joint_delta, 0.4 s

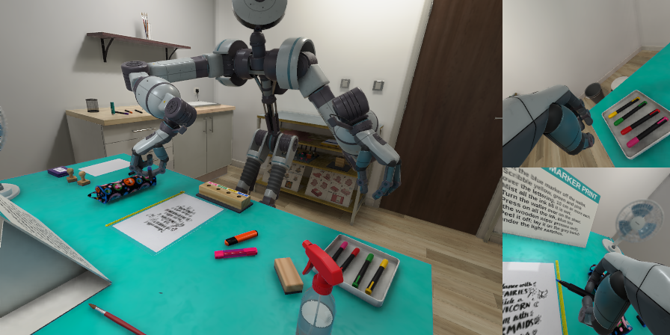R joints 104 26 -100 103 45 -96 119, 720 -37 110, -1 -1 -100, 78 -62 0, 1, tips 24 42 133, 27 71 135, 9 55 78. L joints 19 40 27 122 8 -114 63, 476 647 179, 0 0 -100, -17 -99 0, 16, tips 21 -39 154, 34 -76 155, 9 -76 154. Torso joints 467. Base. Camera 1219 707 466, -79 -50 -34, -55 83 6

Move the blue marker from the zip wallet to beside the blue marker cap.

R518584474555458632352500t501504498i500497499m500500500 L500500499500499500500501t500500500i500500500m500500500 B500500500
